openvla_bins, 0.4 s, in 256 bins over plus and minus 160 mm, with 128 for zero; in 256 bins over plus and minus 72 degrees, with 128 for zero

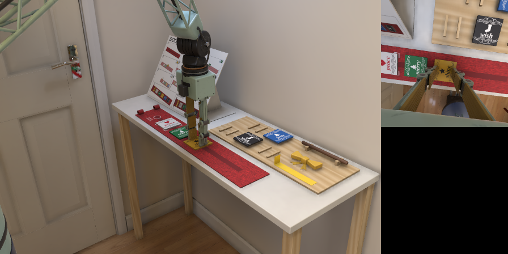R 25 32 1433, 4 90 44, 57 34 -75, 52. Base. Camera 699, -4 -90 -44

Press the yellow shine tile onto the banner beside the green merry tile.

128 122 125 128 128 128 76 128 128 128
